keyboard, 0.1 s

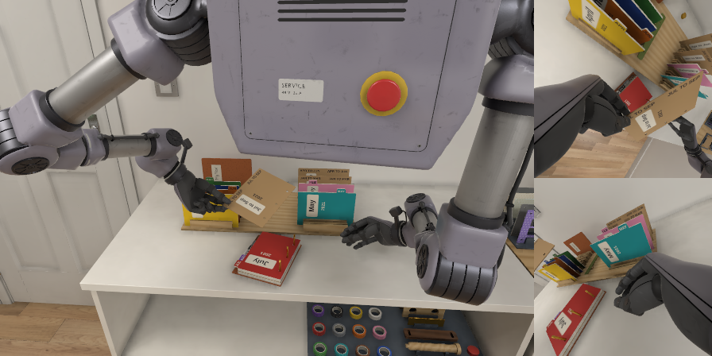R 211 608 804, -88 47 3, 11 15 98, 4, tips 15 37 125, 21 57 125, 5 57 125, -12 57 122, -30 58 110. L -118 496 817, 92 26 -28, 14 -91 -40, 0, tips 15 -42 123, 21 -53 125, 5 -52 124, -12 -42 56, -28 -39 52. Base. Camera 690, -1 46 89, 100 2 0

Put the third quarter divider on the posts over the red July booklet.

L> d5 f17 s12 k3 q2 l2 index 0 1 -1 ring 0 -1 -1
